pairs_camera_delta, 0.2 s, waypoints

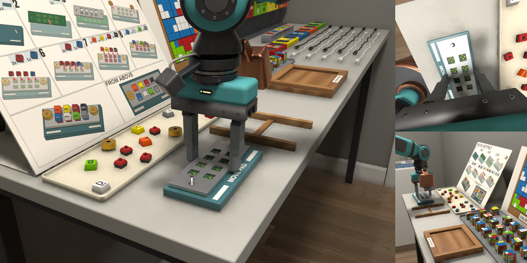R 23 37 574, 1 92 40, -89 -18 43, 58. Camera 293, -1 -92 -40

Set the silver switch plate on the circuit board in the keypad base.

position x=+0 y=-1 z=-1 rotation rx=+0.1 ry=+0.7 rz=+0.1 grip=-5
